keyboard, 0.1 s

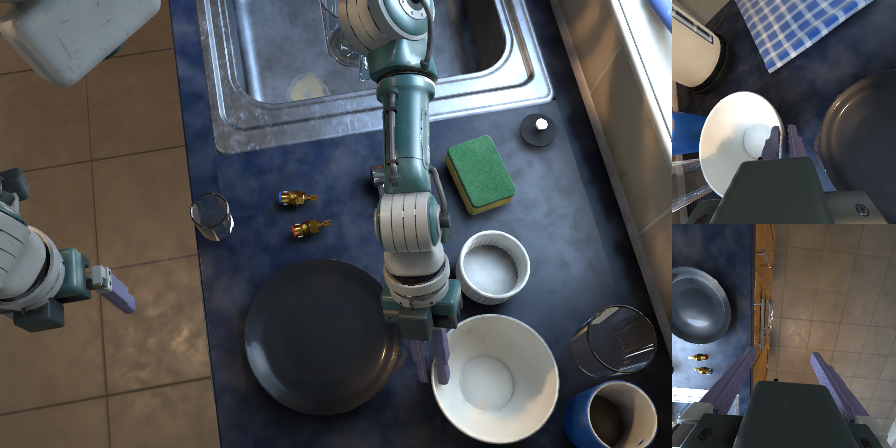R -267 719 164, 0 100 0, -98 0 -17, 80. L 114 852 119, 19 82 -54, -93 33 16, 11. Camera 903, 0 94 34, 100 0 0

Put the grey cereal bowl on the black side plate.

L> a1 r10 x11
